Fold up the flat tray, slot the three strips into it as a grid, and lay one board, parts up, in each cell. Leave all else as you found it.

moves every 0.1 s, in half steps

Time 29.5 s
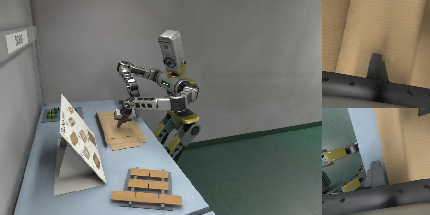C521 R473645564520597486410513459000e432575635 L445652538463588530588523540000e530589496

hold
hold
hold
R498524492 L495532503
R500546487501500497500 L493536504
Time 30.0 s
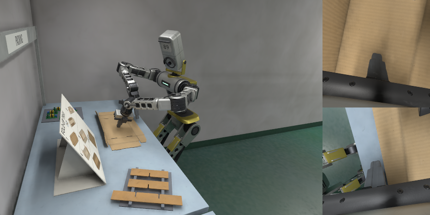C521 R473649563521597487410513459000e432576634 L445652538463588530588523540000e530589496

R502544490
R498532496
R497518499
R495508498
R486508496 L496536505
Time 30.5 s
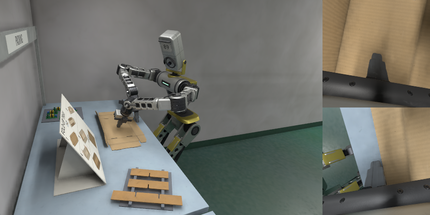C521 R474653562521597487410514459000e432580632 L445652538463588530588523540000e530589496

R480508492500500500500e500500500 L499536507
R477508492e499498503 L502536508
R480506492e500500500 L505536509
R483500493e499498503
R484492495e501490502
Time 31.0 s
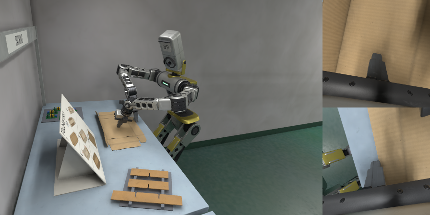C521 R472653562522597487410515459000e432580632 L445652538461588529588525541000e531589496

R483484493496500509500
R481480494492500515500
R475476491491502518500
R470472486491502518500
R467470484491502518500
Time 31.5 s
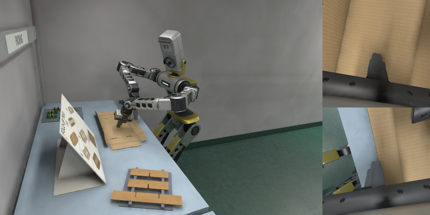C521 R471648561512598483409504458000e433575633 L444652538461587529588526541000e530589496

R461472482491502518500
R457476480490502519500
R455484479490500519500
R451496476491500518500
R447510476491502518500
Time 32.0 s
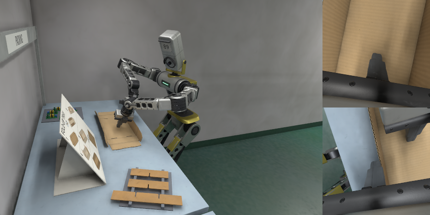C521 R462643557498597476410488459000e435569633 L444652538461587529588526541000e530589496

R444522475
R442528476498502505500e499514494
R445536477500500504500
R452540482
R463532486
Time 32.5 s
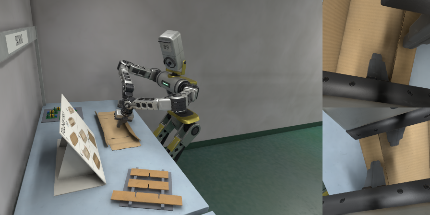C521 R453648553495597474410484458000e434573632 L444652538461587529588526541000e531589496

R464532487
R464530487
R469526489
R482508496 L503534505
R499486503 L499532503
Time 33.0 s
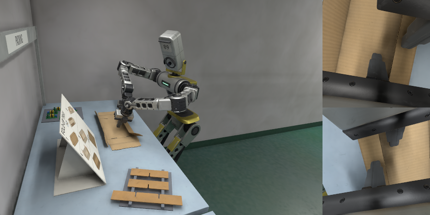C521 R452648553495597475410485459000e434574632 L444652538461587530588525541000e530589496

R528460515
R548442522e510450515
R533460516e509462509
R509486504
L497530504
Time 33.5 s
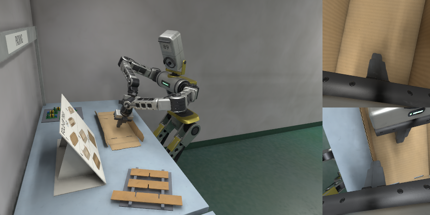C521 R460639556493596474410483459000e436566634 L444652538463588530588524541000e530589496

R499502498
hold
hold
hold
R493498542507502501500
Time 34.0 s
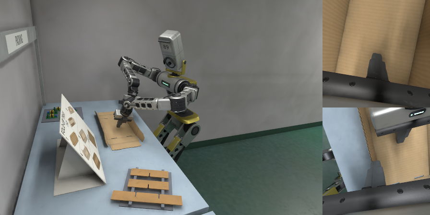C521 R460639557493597475410483459000e436566634 L444652538463588530588524541000e530589496

R488492588515502503500
R485488612518502504500e495470571
R485492617521502505500
R485516605520502503500
R486548584517502502500
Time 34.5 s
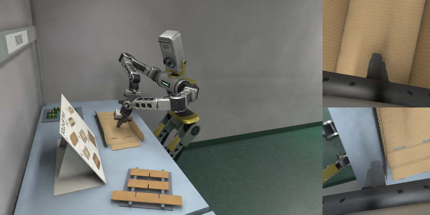C521 R457638584489599489410485459000e433561652 L444652538463588530588524541000e530589496

R489570547510502502500
R488576515
R474550519e492520511
R452518530
R424502511
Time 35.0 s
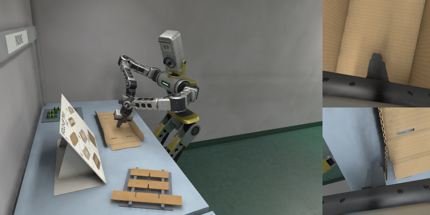C521 R448651594488599494410486459000e430567657 L444652538463588530588524541000e530589496

R405500478501500497500
R417500438507500487500
R447498408513500477500
R495498396516500467500
R535496404518500461500e518534384
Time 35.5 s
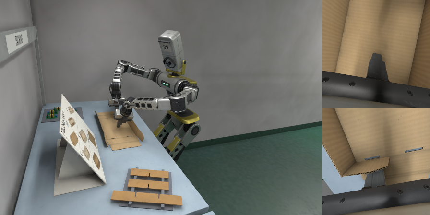C521 R437651574509600504410510458000e430575644 L444652538463588530588524541000e530589496

R558500431514500467500e520526415
R563504460507500478500e514518450
R542506485503502489500
R512496493
R478444496
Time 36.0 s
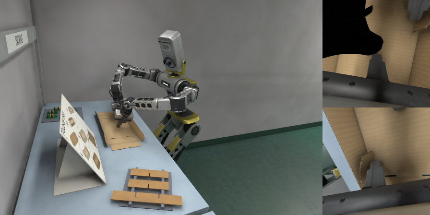C521 R447649566522597511412525460000e434579630 L444652538463588530588524541000e530589496

R445398495498500501500
R419422493490500503500e501470515
R402474495484502504500e494492519
R384500496480502509500
R376504496478502509500
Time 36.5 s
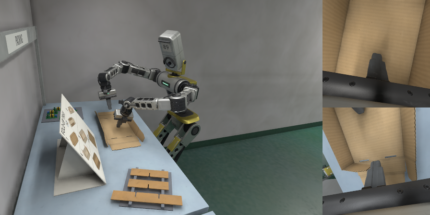C521 R422635565518598497410515458000e433574635 L444652538463588530588524540000e530589496

R373502495475502509500
R375506494476502510500
R392532492480502509500e501532484
R417560489485502506500
R453578489491502505500
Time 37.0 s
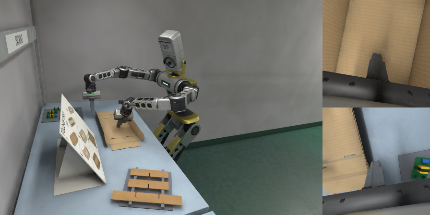C521 R395642563512597479409502458000e432584632 L444652538463588530588524540000e530589496

R485580492
R497554520
R498520548
R521504557e477476585
R554502551
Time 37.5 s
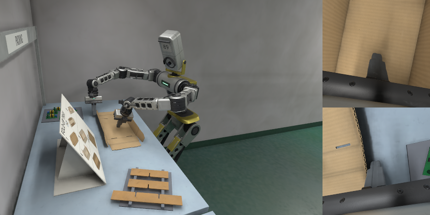C521 R396651570510597478409500458000e428587643 L444652538463588530588524540000e530589496

R573502536501500502500
R590498502498500508500
R594498464494498514500e504468512
R572496426491498521500e508470464
R539498407489500522500e510484434
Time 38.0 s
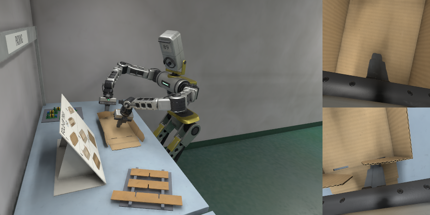C521 R419650564496596472410484459000e428579651 L444652538463588530588524541000e530589496

R503504412491500518500e512498428
R482508432495500512500e511506444
R483506464
R492502489498498501500
hold
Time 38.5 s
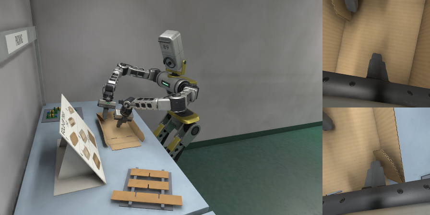C521 R418650553489594468412476459000e430579639 L444652538463588530588524540000e530589496

hold
hold
hold
R498506501
hold
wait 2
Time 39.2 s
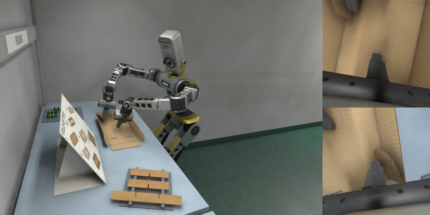C521 R418650553489594468412476459000e430580640 L444652538463588530588524541000e530589496

R494504497
R494496497
R509444518
R524396541500504500500e503434553
R517418541502518495500
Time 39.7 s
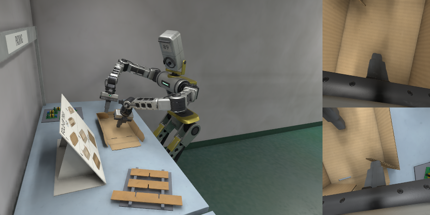C521 R421636559488594468411476462000e430573645 L444652538463588530588524540000e530589496

R504468529502536487500
R495496532505554484500
R492502545506566481516e503482519
R493504551507570478500e503482523
R493504551507572478533e501488524
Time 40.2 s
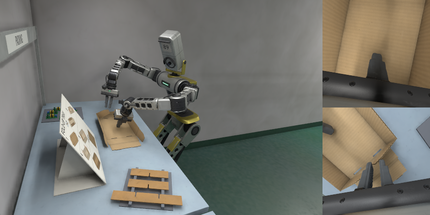C521 R420634570489597479402493516030e431567651 L444652538463588530588524540000e530589496

R491504552507572478500e501492527
R493504551507570478518e502492529
R493506551505570479500e502494529
R493508551505570479511e502496529
R494518548507570478500e500502530
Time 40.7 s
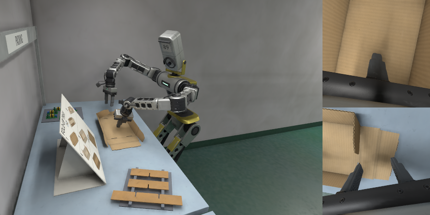C521 R419635585498599489434508575064e431565659 L444652538463588530588524541000e530589496

R495534546506566481500e497508524
R495552530504544486500
R498556513501520493500
R496538502501506497500
R497514499
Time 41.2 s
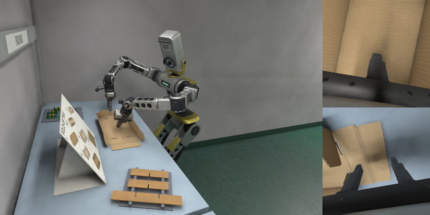C521 R418645590504599491459510591064e430569663 L444652538463588530588524541000e530589496

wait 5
R498502496
hold
hold
R497502499
hold
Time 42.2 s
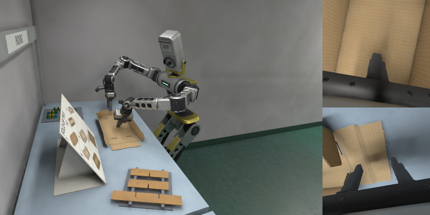C521 R418645590504600491458510590064e430569662 L444652538463588530588524541000e530589496

R497514499
R496538500500498500500
R496548500
R497540499
R497524499
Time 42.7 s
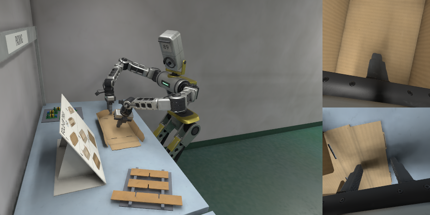C521 R418652590504599491458510590064e429573661 L444652538463588530588524541000e530589496

R497512499
R499510494
R505510484
R507510478e500498479
R507508478
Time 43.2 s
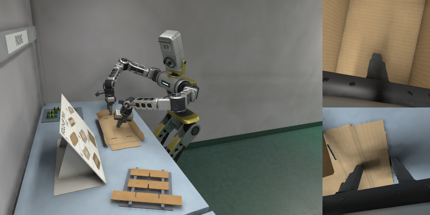C521 R419653589503600493458508590066e429572658 L444652538463588530588524540000e530589496

R505502484
R504490486491500496500
R507478483485500492500
R507466478479498491500
R510462472476498490507
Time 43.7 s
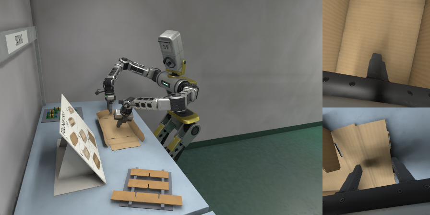C521 R419649588506599486458515590067e429572662 L444652538463588530588524540000e530589496

R514462466474500489500
R517466459473500487500
R519472454475498486500
R519482454476498490500
R517490459479498491500
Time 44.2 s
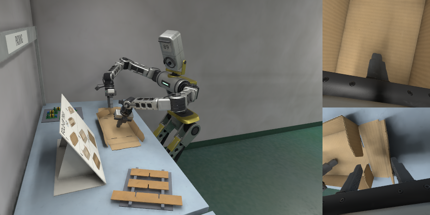C521 R423639580514594469460534585065e429573666 L444652538462588530588524540000e530589496

R502494504480478501490e502512533
R479496575479442525479
R468502610480416543470
R468518598488406549500e524524589
R470534563494404553470
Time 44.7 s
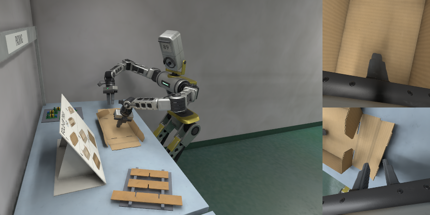C521 R418639597511592461414528542030e433578687 L444652538463588530588524541000e530589496

R466550529499404553500
R472558503499404553500
R490560485497406549500e493518490
R502546483496428536500e493510488
R502522490498466517500
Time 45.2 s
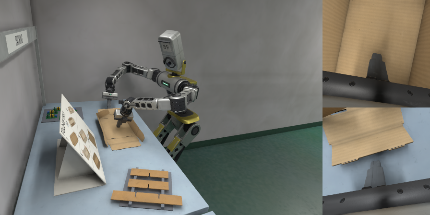C521 R414652599500593462409485461000e432584687 L444652538463588530588524541000e530589496

hold
R497502499 L499530503
hold
L499516503501500497540
L499490503
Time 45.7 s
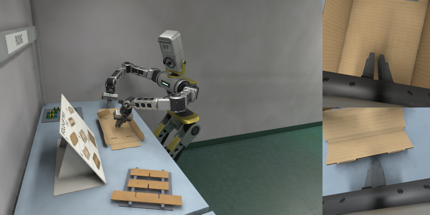C521 R414653599500592462411482458000e432584687 L444652538462588530588524541010e530589496

L498464501500500496540e495480503
L489438497499500498540e496466505
L471436484503500496540
L454460468505500488525
L440476459508500485500
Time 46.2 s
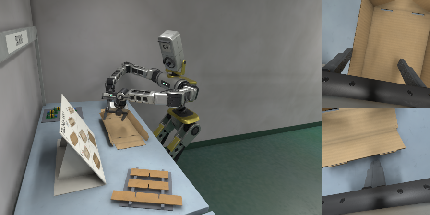C521 R414653599500592462411483458000e432584687 L438639534467589531589518541103e525584498

L435488458507498483500
L449506468505498488500
L476528485
L494548494e493516504
L499560498
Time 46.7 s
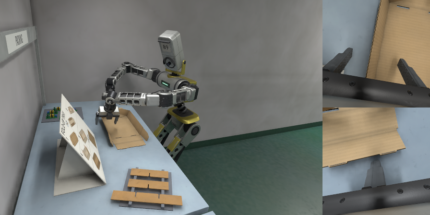C521 R414653599500592462411483458000e432584687 L428645528475590535590508542103e513588506

L500558500
L500544500
L498526501
L499522503
L500526504500500500492
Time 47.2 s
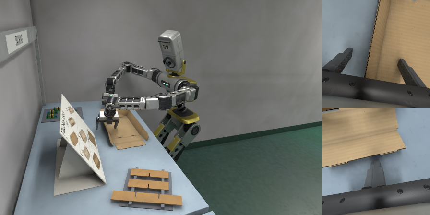C521 R414653599500592462411483458000e432584687 L428651528475590536590508542103e513592506

L504528507498500501500
L503528505497500504487
L506528506
L505530504496498505490
L506532508
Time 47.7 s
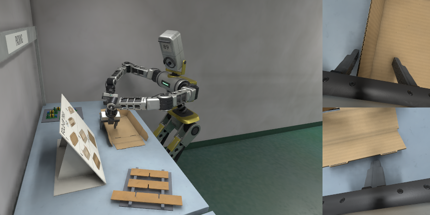C521 R414653599500592462411482458000e432584687 L430652529477590536590507542076e514593505

L500532504
L500534504
hold
L500534504
hold
L503534505497500504493
L506534506
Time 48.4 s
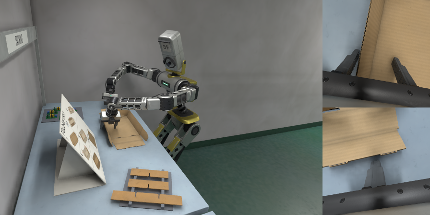C521 R414653599500592462411482458000e432584687 L431652530477590536591507542069e515593504

L503534505497498504490
L506534508
L504534507496498505491
L506534508
L503534505497500504500
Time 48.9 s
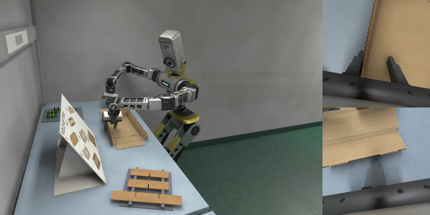C521 R414653599500592462411482458000e432584687 L433652531476590536590507542051e517592503

hold
hold
hold
R512502480496498497500
R524502460491496496500
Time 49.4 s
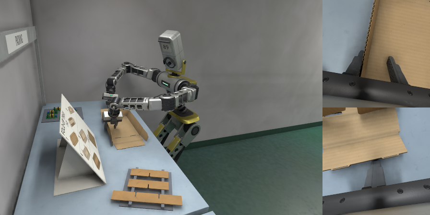C521 R416653596501592460411483458000e432584686 L433652531476590536590508542051e517592503

R528504451491496496500
R527504452494498497500
R524502460496498497500
R515498469496498497500
R510486481494498497500
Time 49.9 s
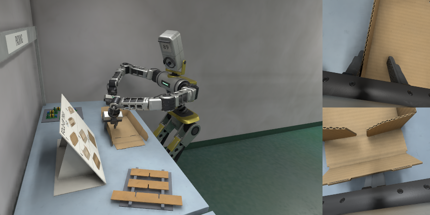C521 R422652587504589455411483457000e430585681 L433652531476590536590508542051e517592503

R514476479491498496500
R516472475e500484496
R519474472497494499510
R517480473500474509500
R511482478501452520520
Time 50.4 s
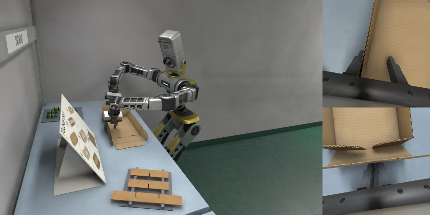C521 R426645582507589454419478446023e429582678 L433652531475590536590508542051e517592503

R508476485502434526500
R497466490501420531514
R494458494498412535500e499486485
R491458491497410533500e498484479
R490470473496410531500e494496463
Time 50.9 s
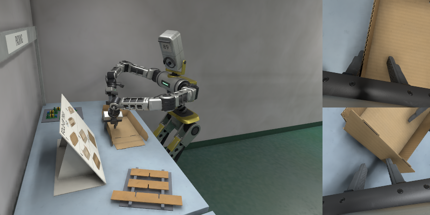C521 R425635579512591461489462408044e428580673 L433652531475590536590508542051e517592503

R494488455497412529500e491506439
R499508446498428522500e492508434
R500520445497448515500
R498530462501472511500
R494534480508492507488
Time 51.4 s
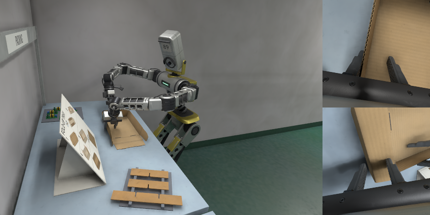C521 R426638568516593468541464416044e427582657 L433652531475590536590508542051e517592503

R490534494515502508500
R488532502522502511481
R488536507527502513500
R488542507530502514500
R489552506532502513500e511494444
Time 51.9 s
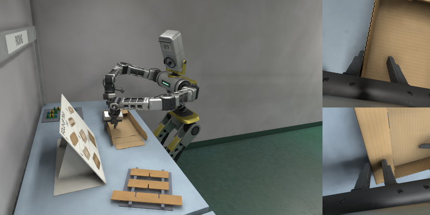C521 R425640568507599485543484411025e428580646 L433652531475590535590509542050e517592503

R490564503529502512506
R492558498516500509500
R497546499507500505500
R495528503
R494516506503502501468
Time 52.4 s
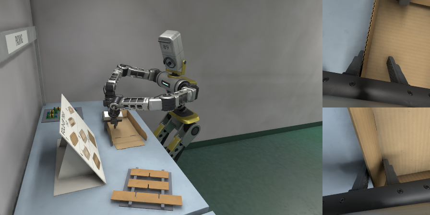C521 R425651567500600499544499410031e430582638 L433652531475590536590508542051e517592503

R493508508
R491500514
R493496508
R496492505
hold
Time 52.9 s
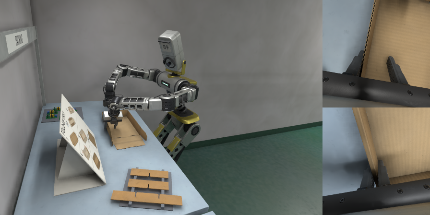C521 R424652569500600500543500410009e430582639 L433652531475590536590508542051e517592503

hold
hold
hold
hold
hold
